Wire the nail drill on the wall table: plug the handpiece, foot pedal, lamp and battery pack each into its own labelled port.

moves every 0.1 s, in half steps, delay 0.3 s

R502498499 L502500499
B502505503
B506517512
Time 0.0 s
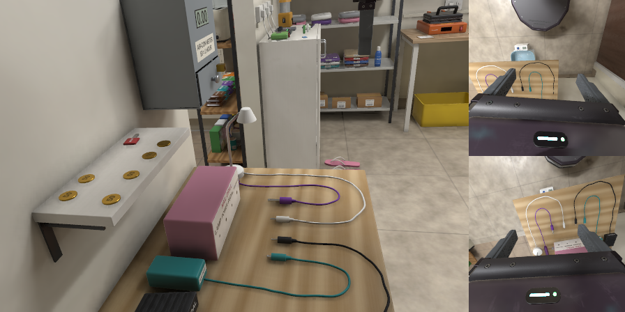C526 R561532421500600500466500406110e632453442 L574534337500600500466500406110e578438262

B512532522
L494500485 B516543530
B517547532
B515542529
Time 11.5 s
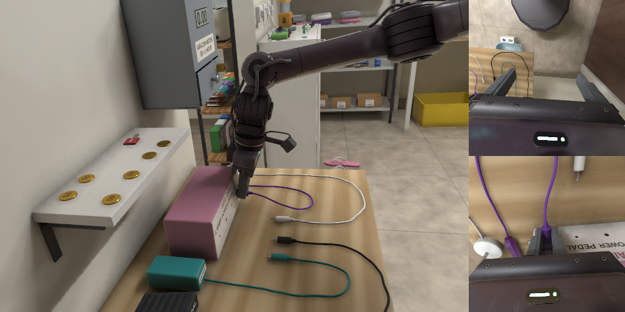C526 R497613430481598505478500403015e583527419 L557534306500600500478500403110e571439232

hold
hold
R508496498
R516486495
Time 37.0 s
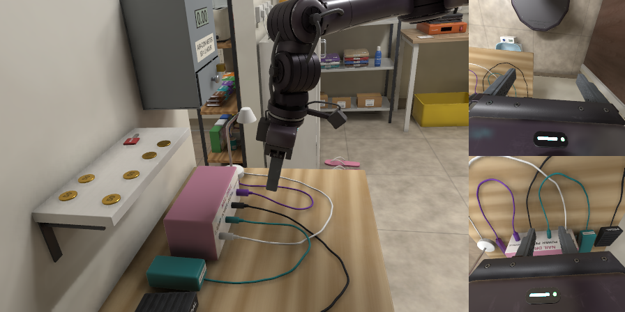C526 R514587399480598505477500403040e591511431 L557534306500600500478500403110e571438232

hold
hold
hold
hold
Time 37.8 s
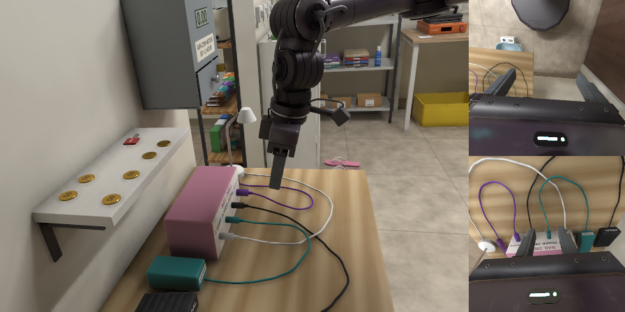C526 R514587399480598505477500403040e591510431 L557534306500600500478500403110e571439232

hold
hold
hold
hold
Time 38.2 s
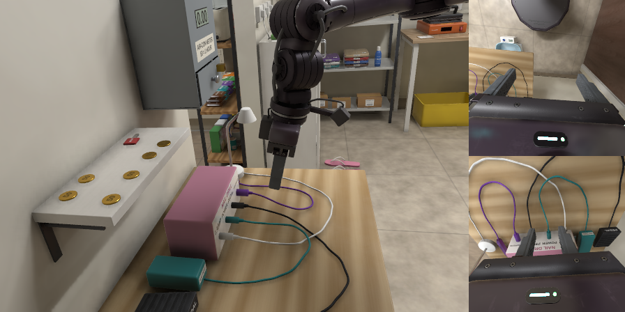C526 R514587399480598505477500403040e591510431 L557534306500600500478500403110e571439232

done
